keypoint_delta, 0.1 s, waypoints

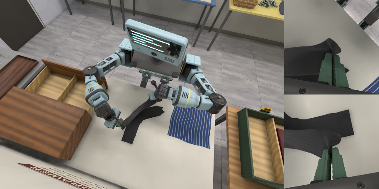R -108 846 269, 32 94 -10, -31 1 -95, 5. L 129 848 476, -11 94 33, 96 2 26, 3. Base. Camera 969, 4 86 51, 100 -5 0

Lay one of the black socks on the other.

R540553459494501509492502500 L537552461494501498503501500 B501499500
